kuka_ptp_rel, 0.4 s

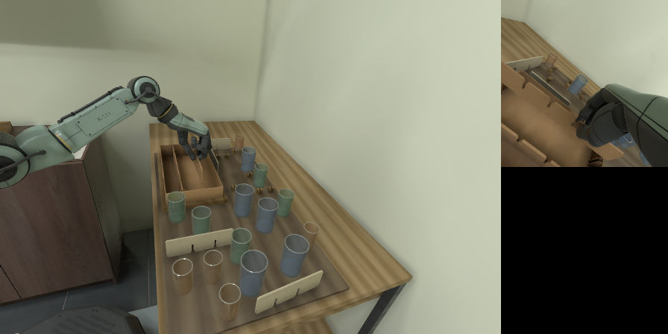R joints 26 -1 116 -17 -77 21, 499 -257 930, 3 -8 -100, 65 -76 8, 0, tips 20 47 148, 31 65 150, 8 65 149, -13 52 68. Torso joints 734. Base. Camera -159 -619 1331, 84 21 -50, 30 -95 10

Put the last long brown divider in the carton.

PTP_REL {A1 0.02, A2 -0.62, A3 -1.05, A4 0.16, A5 1.87, A6 0.66}
